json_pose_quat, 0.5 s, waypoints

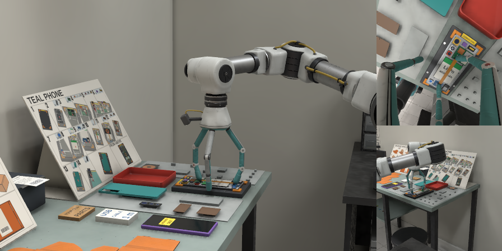R 543 -114 30, 0 1 -100, 0 -100 -1, 100, tips 0 -55 199, 50 27 199, -51 28 199. Base. Camera 153 1343 476, 30 -93 -19, -95 -30 0
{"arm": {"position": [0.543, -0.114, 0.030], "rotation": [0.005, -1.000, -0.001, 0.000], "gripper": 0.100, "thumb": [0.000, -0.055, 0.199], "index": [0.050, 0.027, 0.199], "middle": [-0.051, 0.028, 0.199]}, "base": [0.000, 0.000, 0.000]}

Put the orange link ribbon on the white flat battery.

{"arm": {"position": [0.543, -0.114, 0.018], "rotation": [0.001, -1.000, 0.005, -0.001], "gripper": 0.086, "index": [0.028, 0.025, 0.197], "middle": [-0.027, 0.025, 0.198]}}
